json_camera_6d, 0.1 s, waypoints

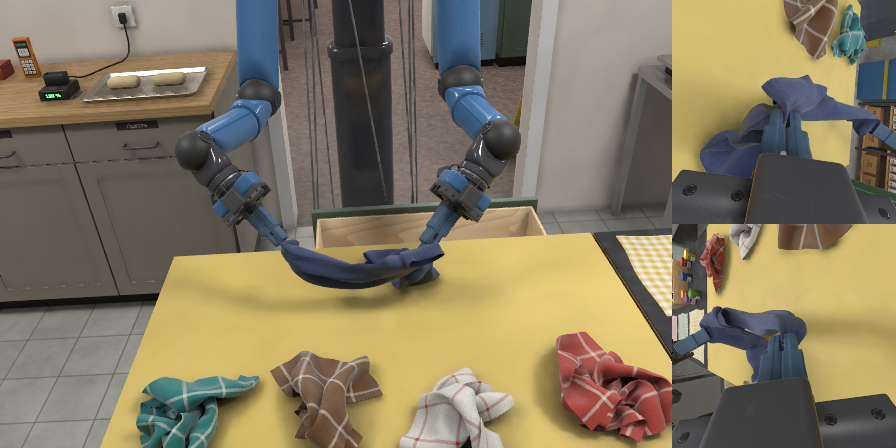R -105 24 1097, 69 71 -8, -68 69 23, 3. L 170 27 1091, -58 81 -6, -77 -58 -26, 4. Base. Camera 1547, -7 -84 -54
{"right": {"position": [-0.105, 0.024, 1.097], "rotation": [-0.225, 0.105, -0.969, -0.683, 0.692, 0.234], "gripper": 0.003}, "left": {"position": [0.170, 0.027, 1.091], "rotation": [0.246, 0.105, -0.964, -0.774, -0.577, -0.260], "gripper": 0.004}, "base": [0.000, 0.000, 0.000]}

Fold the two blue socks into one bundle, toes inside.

{"right": {"position": [-0.093, 0.059, 1.090], "rotation": [-0.227, 0.104, -0.968, -0.681, 0.694, 0.234], "gripper": 0.000}, "left": {"position": [0.183, 0.069, 1.081], "rotation": [0.255, 0.103, -0.961, -0.783, -0.561, -0.268], "gripper": 0.006}, "base": [0.001, 0.000, 0.000]}
